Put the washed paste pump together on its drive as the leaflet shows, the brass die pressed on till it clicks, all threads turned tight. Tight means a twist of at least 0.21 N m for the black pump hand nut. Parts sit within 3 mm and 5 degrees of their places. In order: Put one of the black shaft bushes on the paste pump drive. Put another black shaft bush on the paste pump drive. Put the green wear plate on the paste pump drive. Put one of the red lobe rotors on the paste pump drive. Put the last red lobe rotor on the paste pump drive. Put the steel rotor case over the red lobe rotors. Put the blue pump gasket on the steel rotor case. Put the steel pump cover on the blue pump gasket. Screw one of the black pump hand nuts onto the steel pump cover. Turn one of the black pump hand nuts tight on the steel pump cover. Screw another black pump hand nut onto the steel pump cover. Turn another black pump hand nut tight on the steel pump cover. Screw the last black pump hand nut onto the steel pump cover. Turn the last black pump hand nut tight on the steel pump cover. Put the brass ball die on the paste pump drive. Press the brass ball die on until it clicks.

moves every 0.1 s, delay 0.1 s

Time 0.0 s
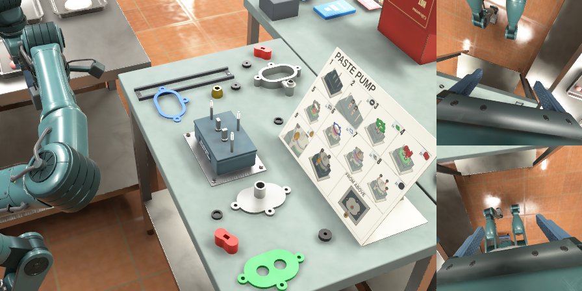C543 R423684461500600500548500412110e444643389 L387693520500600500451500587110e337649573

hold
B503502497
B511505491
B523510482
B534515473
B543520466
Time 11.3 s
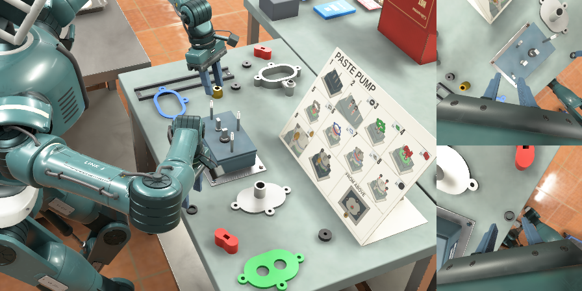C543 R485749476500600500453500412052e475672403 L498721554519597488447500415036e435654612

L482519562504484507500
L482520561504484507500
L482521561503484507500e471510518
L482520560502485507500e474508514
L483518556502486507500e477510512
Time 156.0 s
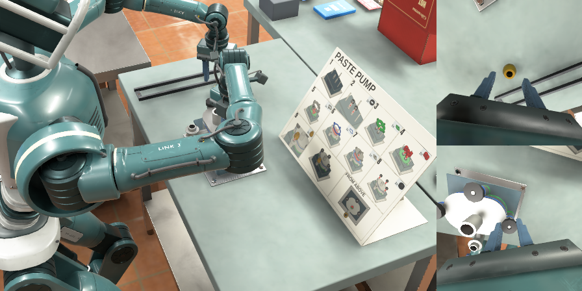C543 R509729512500600500571500430030e511669435 L500748595500600500405500530057e427676596

R500501500500555500500e499494501
R500501500500556500500
R500501500501556499500
R500501500501556499500
R500501500501556500500
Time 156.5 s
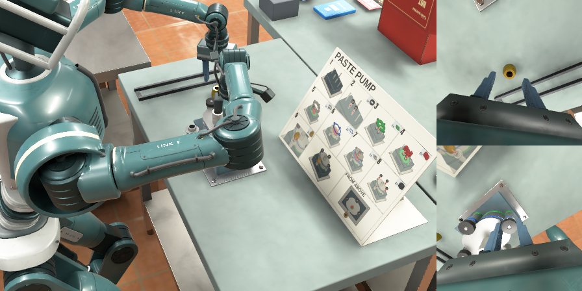C543 R509729512500600500485500401030e510667436 L500748595500600500405500530057e427676596

R500501500501556500500
R500501500501556500500
R500501500501556499500
R500501500500556499500e499492501
R500501500500556499500
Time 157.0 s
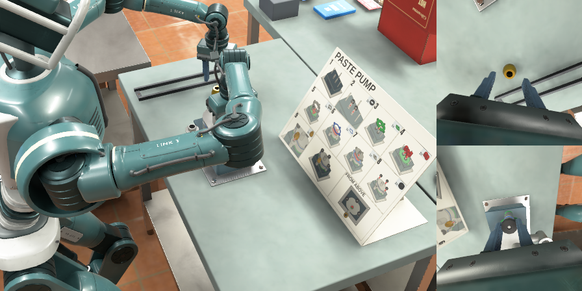C543 R509730512499600500403499474030e510665436 L500748595500600500405500530057e427676596

R500501500500556499500
R500501500500555499500
R500501500500555499500
R500501500500556499500
R500501500500556499500
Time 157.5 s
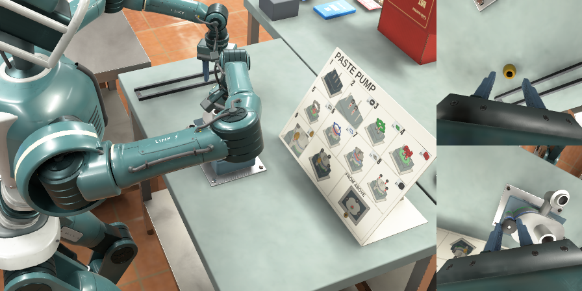C543 R509730512499600500423499563030e510663436 L500748595500600500405500530057e427676596

R500501500500556499500e498492502
R500501500500556500500
R500501500500556500500
R500501500500556500500
R500501500500556500500
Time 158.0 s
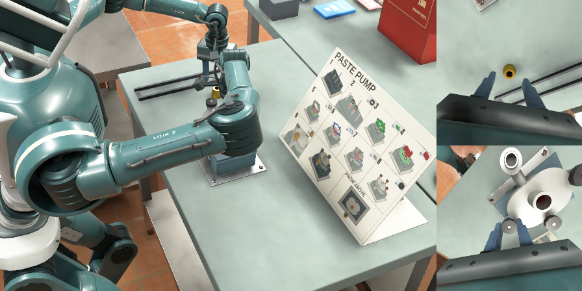C543 R509730512500600500528500596030e509659437 L500748595500600500405500530057e427676596

R500501500500556500500
R500501500500552500500e497490502
R500501500500532500500
R500501500500511500500
R500501500500502500500
